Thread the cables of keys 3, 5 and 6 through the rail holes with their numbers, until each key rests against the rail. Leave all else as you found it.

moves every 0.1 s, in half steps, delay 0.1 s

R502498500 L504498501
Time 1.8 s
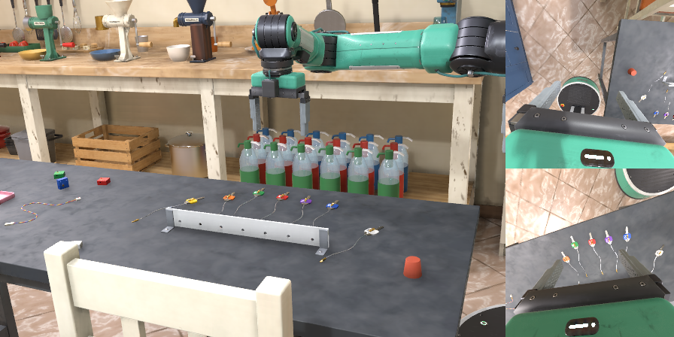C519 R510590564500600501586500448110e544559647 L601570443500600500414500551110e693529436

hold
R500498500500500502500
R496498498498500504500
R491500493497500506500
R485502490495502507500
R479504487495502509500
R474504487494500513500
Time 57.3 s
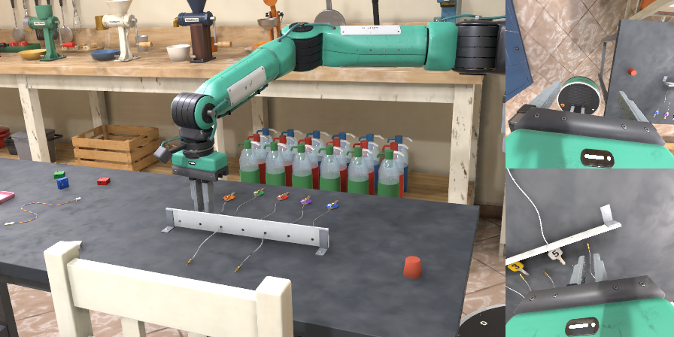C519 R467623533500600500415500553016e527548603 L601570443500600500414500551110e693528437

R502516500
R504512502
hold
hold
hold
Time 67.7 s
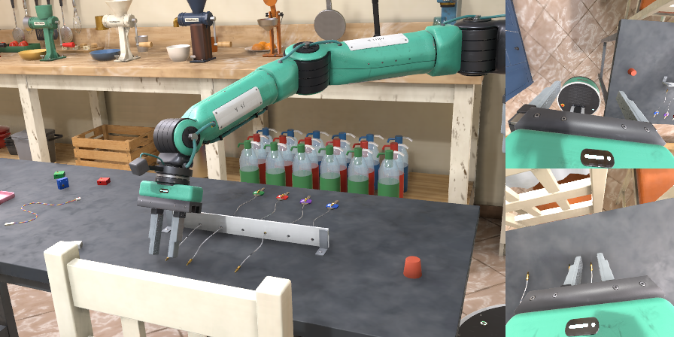C519 R452620488482590460409500541030e527554576 L601570443500600500414500551110e693528437

R519402537
R523398543
R521408541
R516430532
R512454520
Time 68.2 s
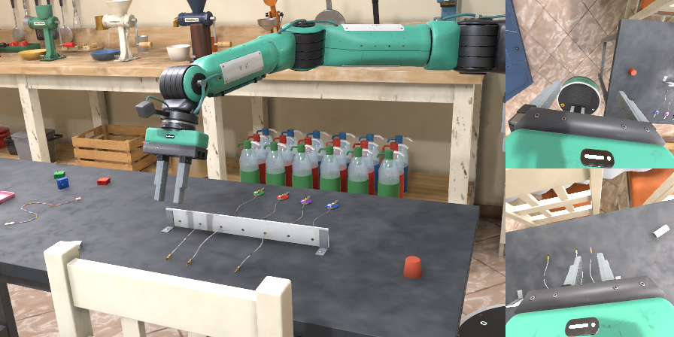C519 R456599497482590460409500541030e526546590 L601570444500600500414500551110e693528437

R507478509
hold
hold
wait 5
R504496502
hold
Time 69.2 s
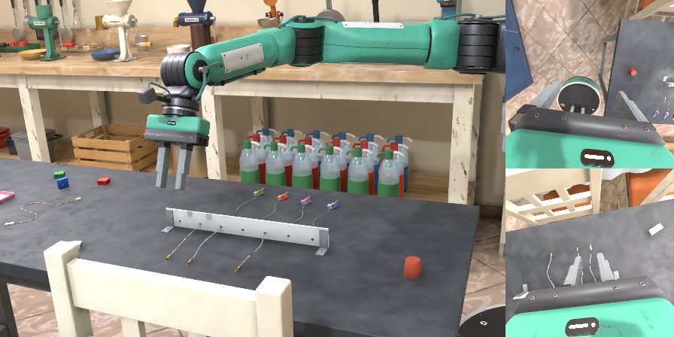C519 R456595499483590460409500540030e526544593 L601570443500600500414500551110e693528437

hold
hold
hold
hold
hold
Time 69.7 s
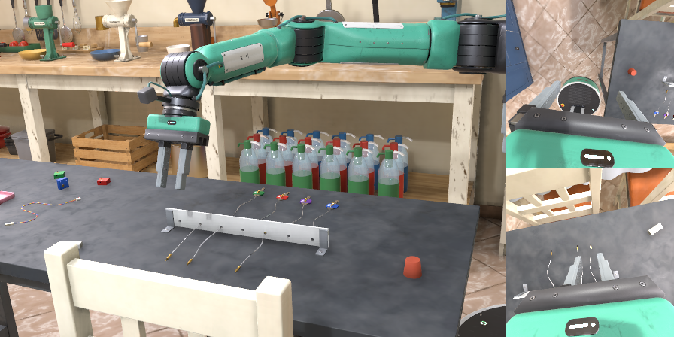C519 R456595499483590460409500540030e526544593 L601570443500600500414500551110e693528437

hold
hold
hold
hold
hold
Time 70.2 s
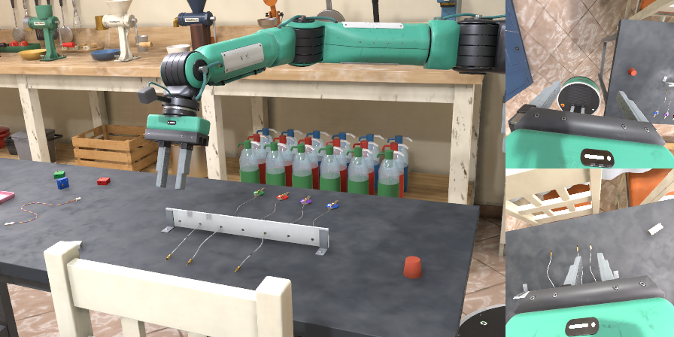C519 R456595499483590460409500540030e526544593 L601570443500600500414500551110e693528437

done
